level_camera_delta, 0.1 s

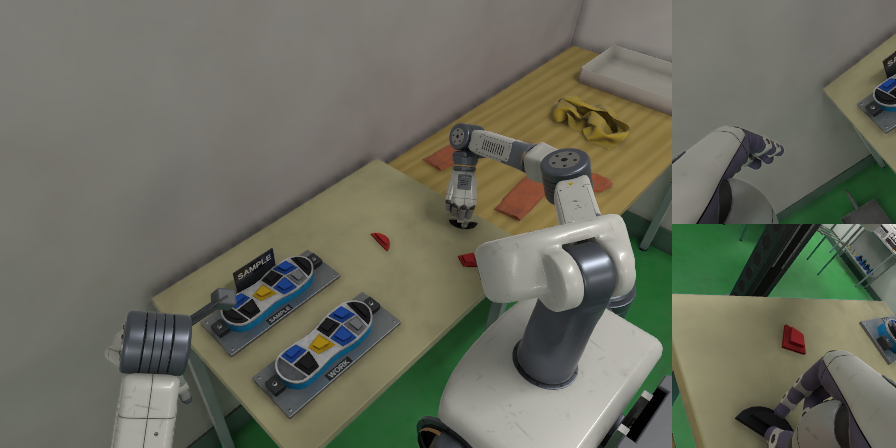R 308 990 1053, 0 100 0, -18 0 -98, 2, tips 15 35 125, 16 60 126, 6 44 68, -10 40 60, -21 40 54. L -282 698 433, 0 100 0, 69 0 -72, 96, tips 15 12 123, 21 -106 124, 4 -106 125, -13 -107 122, -28 -104 102. Camera 1010, -2 68 73, 100 4 0

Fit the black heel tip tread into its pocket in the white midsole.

R488480488500501501498t501514496i502486495m500500498r500501498l500500499 L500500500
